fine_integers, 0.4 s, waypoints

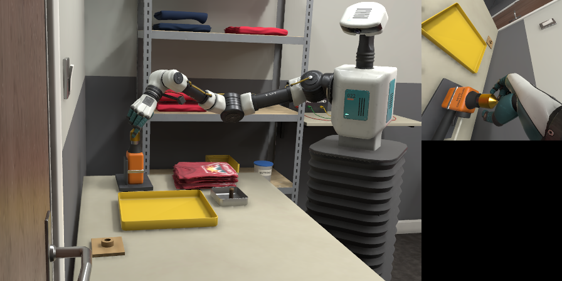R 511 -672 200, 20 -40 -90, 89 46 -1, 27, tips 15 17 124, 15 75 125, 6 43 74, -10 40 66, -21 39 60. Base. Camera 1871 410 539, -85 -48 -20, -50 86 4
51081,-67168,20005,14118,23386,-3469,2702,1499,1743,12440,1549,7548,12511,613,4342,7385,-991,4000,6588,-2116,3879,5975,0,0,0

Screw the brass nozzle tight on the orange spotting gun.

51161,-67099,20050,11417,24329,-2812,2706,1515,1749,12442,1544,7559,12512,614,4370,7323,-998,3993,6578,-2089,3875,5973,-12,-12,-2
